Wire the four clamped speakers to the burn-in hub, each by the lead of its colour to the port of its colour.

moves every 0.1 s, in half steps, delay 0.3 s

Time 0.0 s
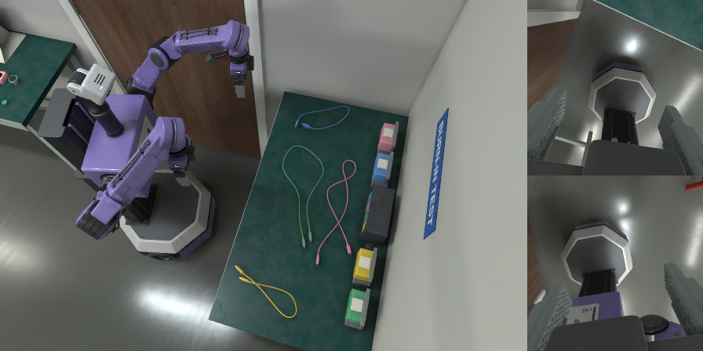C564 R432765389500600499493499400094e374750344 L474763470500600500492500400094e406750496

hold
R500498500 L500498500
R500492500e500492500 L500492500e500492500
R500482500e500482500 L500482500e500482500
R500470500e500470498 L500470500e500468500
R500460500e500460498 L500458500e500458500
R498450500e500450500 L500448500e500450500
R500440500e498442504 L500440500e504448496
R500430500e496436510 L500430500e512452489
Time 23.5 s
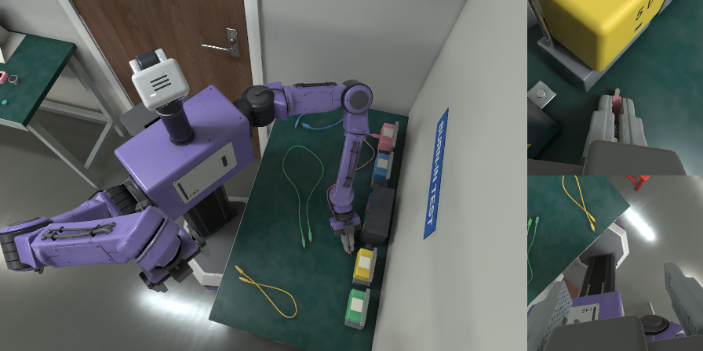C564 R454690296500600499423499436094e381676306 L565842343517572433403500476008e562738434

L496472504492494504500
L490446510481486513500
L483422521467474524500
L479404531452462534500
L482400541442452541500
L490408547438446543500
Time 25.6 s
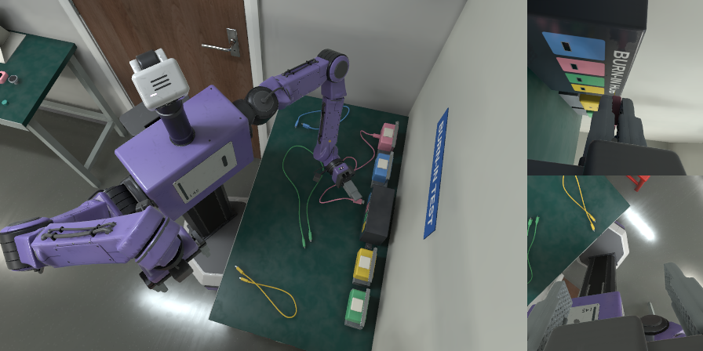C564 R454690296500600499424499436094e381676306 L573819383545501411498400498008e548743468

hold
L502516496
L506536492
L509556486
L513564481
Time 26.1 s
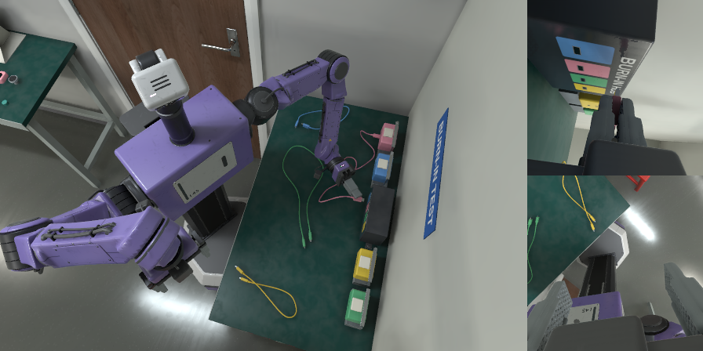C564 R454690296500600499424499436094e381676306 L574819383545500411500400500008e548743468

L517552483
L519532487
L520514493e502510492
L516504495e500506498
L518500499500498500500
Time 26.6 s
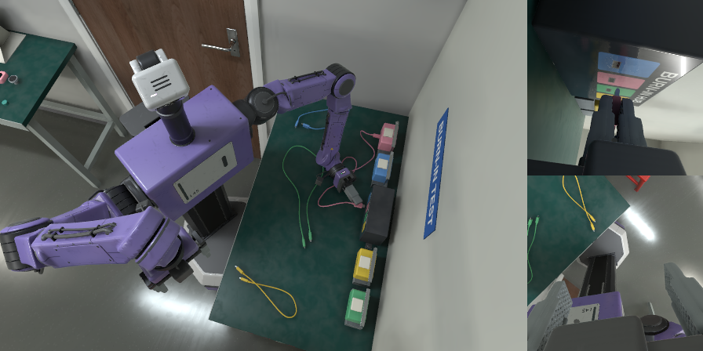C564 R455690296500600499424499436094e381676306 L576829381545500411500400500008e553750457

L522500499500496500500
L534500494500492500500
L543500488
L545500488
hold
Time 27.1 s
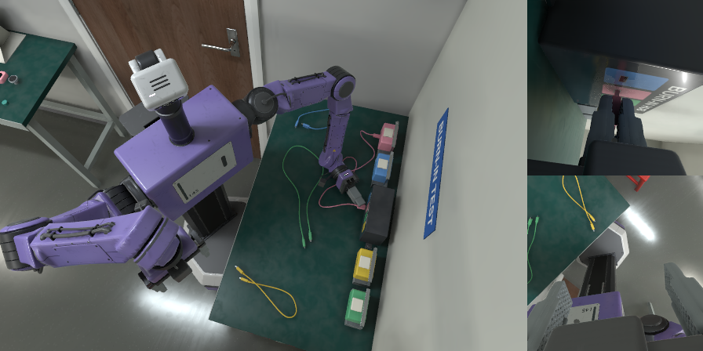C564 R454690296500600499423500436094e381676307 L578830380545500411500400500008e553751457

L542500490498490500500
hold
hold
hold
L526500495500492500500
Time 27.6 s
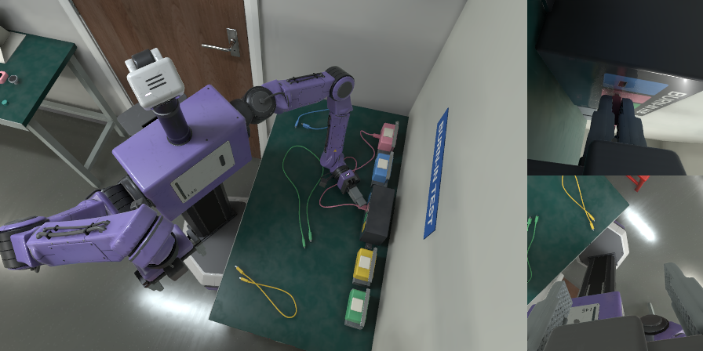C564 R453690297500600499424500436094e381676307 L580830380545500411500400500008e554751456

L516500497500496500500
L506500500500498500500
L498500500500500500500
L496500500
hold
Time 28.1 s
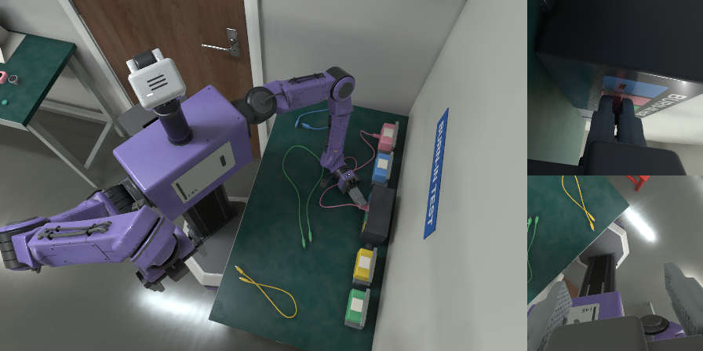C564 R453690296500600499423500436094e381676307 L580830380545500411500400500008e554751456

hold
hold
L496500500500500500520
hold
L500500500
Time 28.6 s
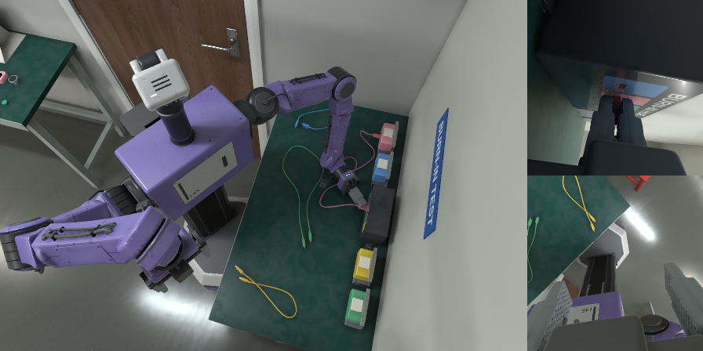C564 R454690296500600499423499436094e381676306 L580830380545500411500400500008e554751457

hold
L502500500
hold
L498500504
L493498514
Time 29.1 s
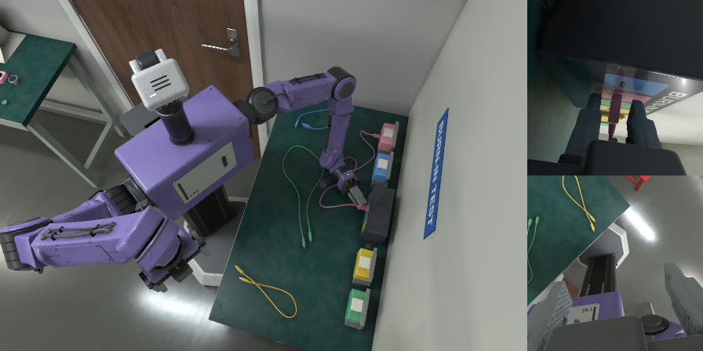C564 R454690296500600499424499436094e381676307 L580830380545500411500400500028e553751457

L485492527
L474474539
L466454544502502498500
L459434522506502492500
L451426488513502483500
L441438439527506471500
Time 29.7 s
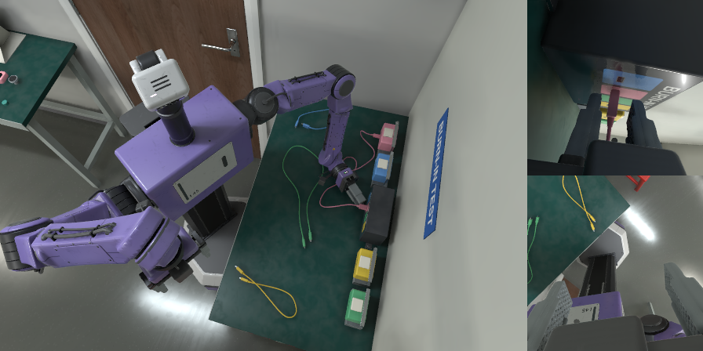C564 R454690296500600499423499436094e381676307 L577828384545500411500400500028e551748462

L433460399540510460500
L424482373550516450500
L419496362556522445500
L416506366560530445500
L416510376564538445500
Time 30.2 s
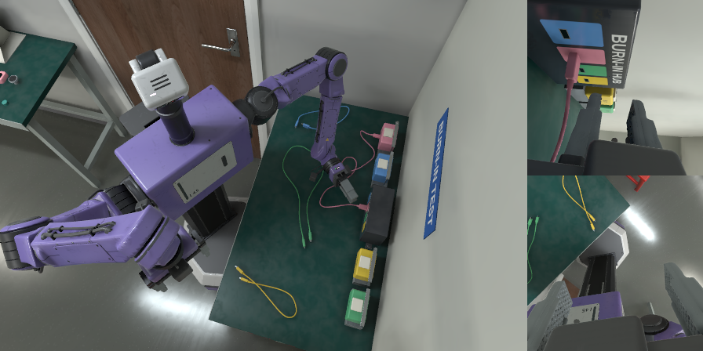C564 R454690296500600499423499436094e381676307 L567817377544507410484402485028e547742469

L417512396564546447500
L422516416564552449500e520502461
L429518441560556453500
L434522463556556457500
L443524487552556462500
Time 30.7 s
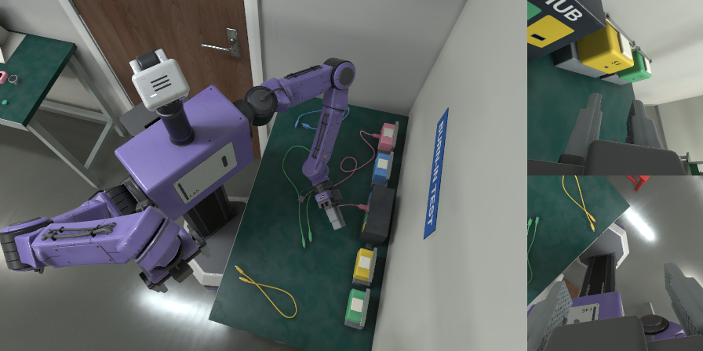C564 R454690296500600499423499436094e381676307 L552819352531530410446428457028e553744459

L450526504548554464500
L455530524548552464500
L456534538548552464500
L454540554552556462500
L457544564554558461500
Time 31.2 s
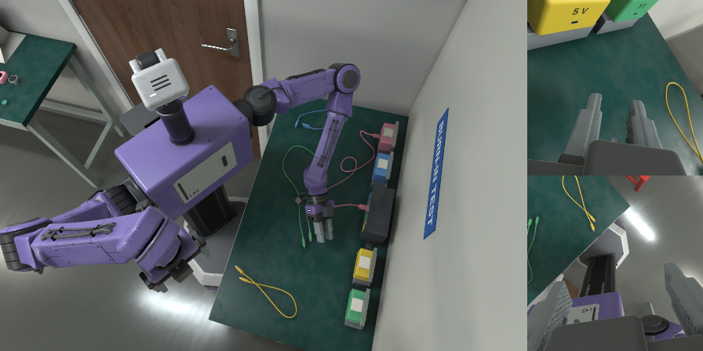C564 R454690296500600499424499436094e381676306 L540823347511557418415463463028e556741455

L465540564548552466500
L477532555539540474500
L488520539525524485500
L495512522514512491500
hold
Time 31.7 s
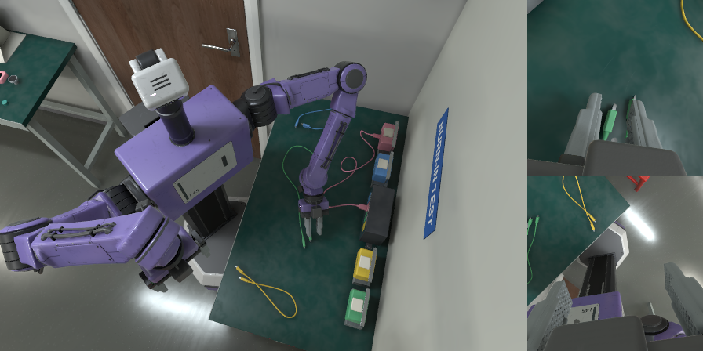C564 R454690296500600499423499436094e381676306 L532830356502579439401494490028e559731447

hold
hold
hold
L500514490502500500497
L501528482
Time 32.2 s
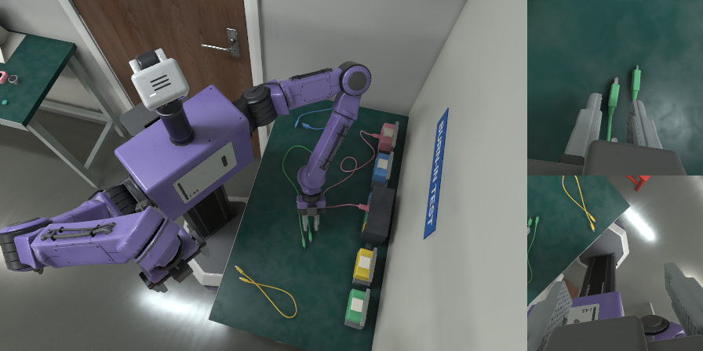C564 R454690296500600499424499436094e381676306 L531832360501584445400500498028e560729444

L501542478
L499548480
L499544486
L500536494
L500522498
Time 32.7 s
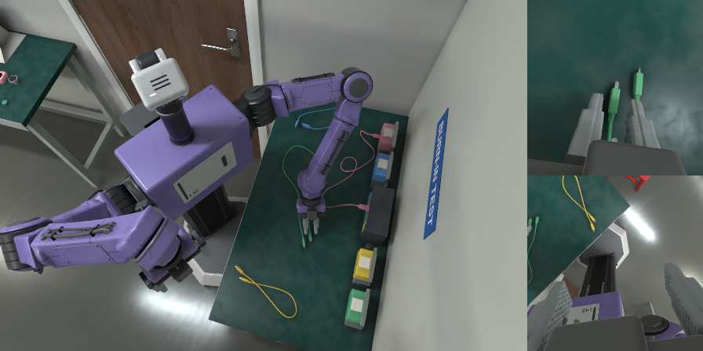C564 R454690296500600499423499436094e381676306 L531837357501584446400500498025e561732437

hold
hold
hold
hold
L500500500500500500475
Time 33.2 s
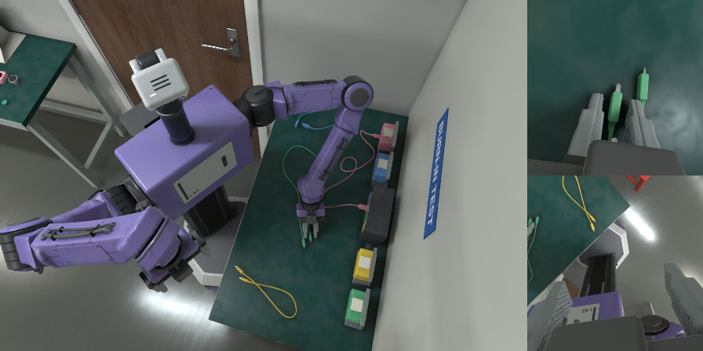C564 R454690296500600499424499436094e381676306 L531842356501584446400500498025e562735435

hold
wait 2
L500496500
L500490500
L514476501504496494500e498482506
L538460506509490482500
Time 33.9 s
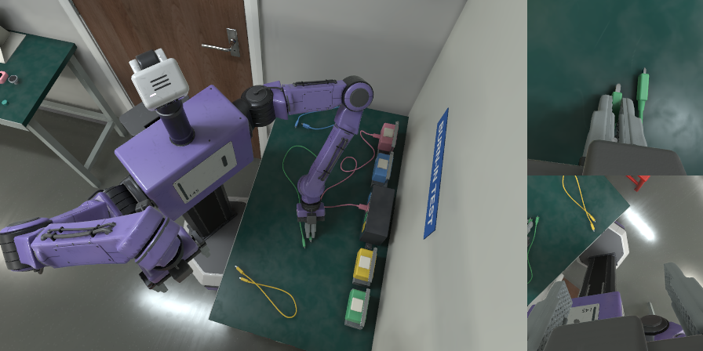C564 R454690296500600499423499436094e381676306 L531842356501584446400500498008e562735435

L573444511518478461500
L607436517527466441500
L629436520539454424500e495428390
L639438524546444414500
L627444524554436411500
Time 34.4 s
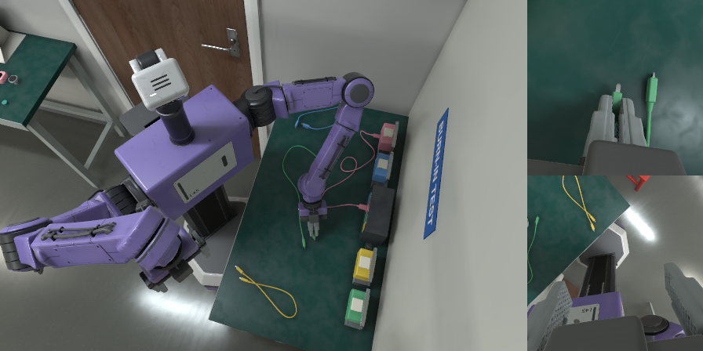C564 R454690296500600499423499436094e381676306 L537836357514586451401511492008e562728433

L607452523560430411500
L579460520566424413500
L551470518570422415500e394556279
L527478517570422419500
L511484518568426421500
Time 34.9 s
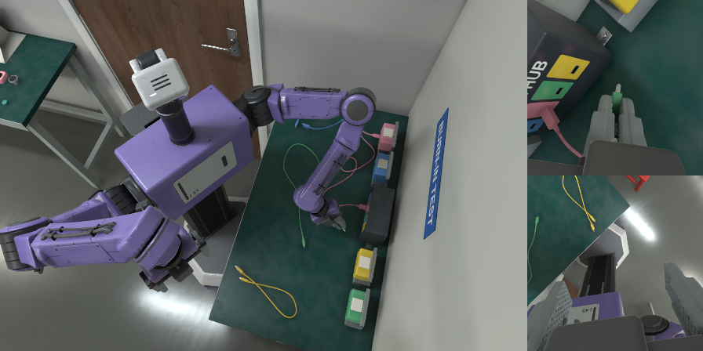C564 R454690296500600499423499436094e381676306 L562826362570571495430566472008e555719398

L501490514561436431500
L494492508547452444500
L492496502530470463500
hold
L496500500506494492500
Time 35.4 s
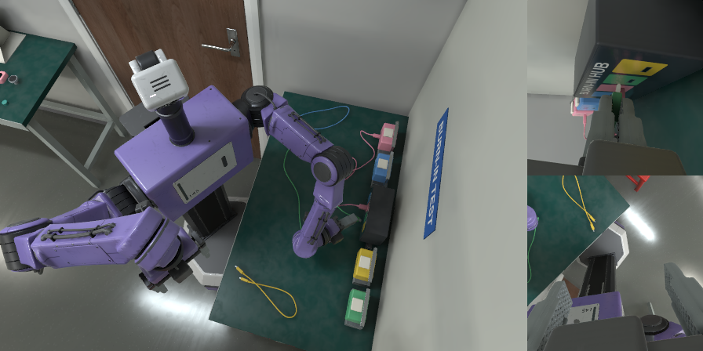C564 R454690296500600499424499436094e381676306 L569822366581516556487599491008e532738367

hold
hold
hold
L504514508
L511528516
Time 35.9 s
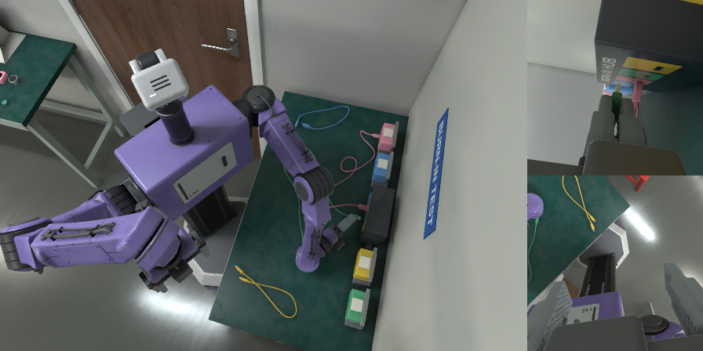C564 R454690296500600499424499436094e381676306 L568821366577500564499600500008e527744364

L519544523
L527550525
L529540517
L526524509
L522510499
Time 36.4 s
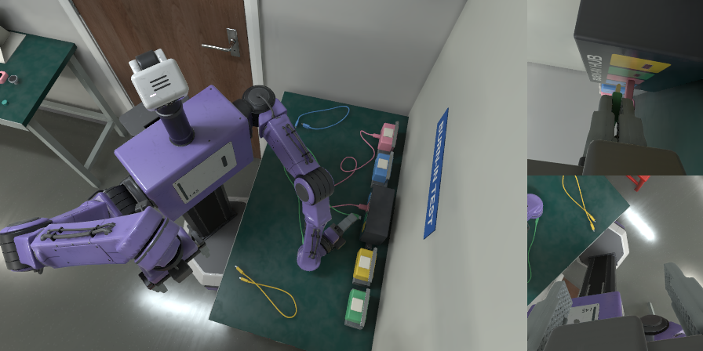C564 R454690296500600499423500436094e381676306 L570827369576500564500600500008e528749366

L518502497
L516500493500502500500
L520502489500506500500
L531502487
L543502484500510500500
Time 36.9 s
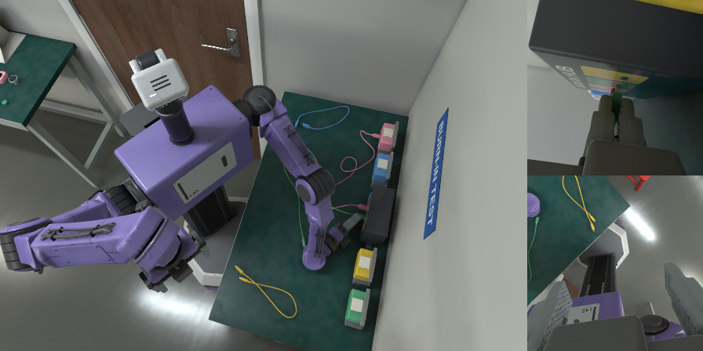C564 R454690296500600499423500436094e381676306 L574830370576500565500600500008e529752367

L545502484
hold
hold
hold
L526500491500508500500
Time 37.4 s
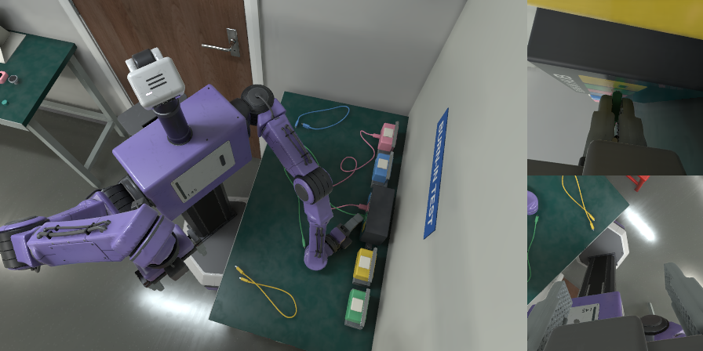C564 R452690297500600499424500436094e381676306 L576830369577500564500600500008e529754368

L516500495500506500500
L506500498500504500500
L498500500500502500500
L498500500
hold
L498500500
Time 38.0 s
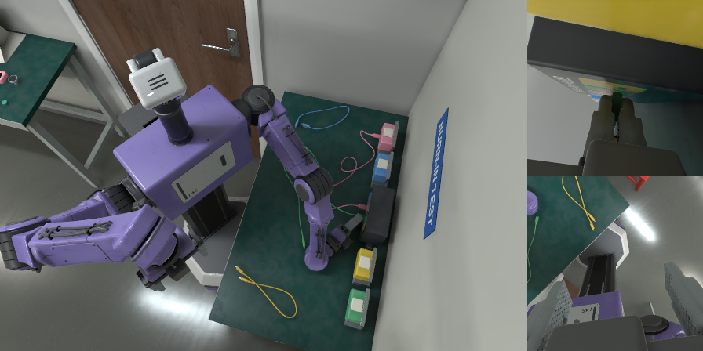C564 R454690296500600499423500436094e381676306 L576830369576500565500600500008e529753367

hold
hold
L498500500500500502520
hold
hold
L500500500500500500500
